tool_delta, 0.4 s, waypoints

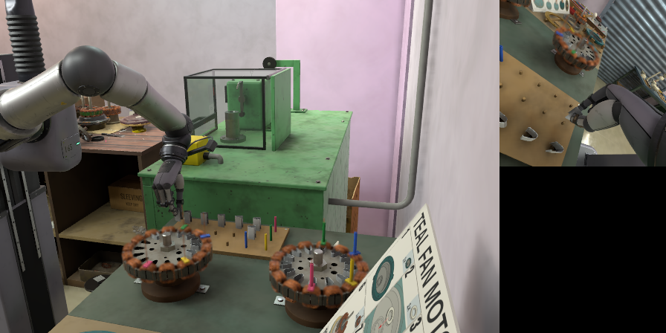R -180 393 909, 16 98 -8, -42 0 -91, 0, tips 13 30 105, 13 49 105, 5 37 61, -8 34 54. Base. Camera 449, -1 31 95, 100 3 0

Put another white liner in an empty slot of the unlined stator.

R525543457478505606499t500503499i500497499m500500499r500500499 B500500500
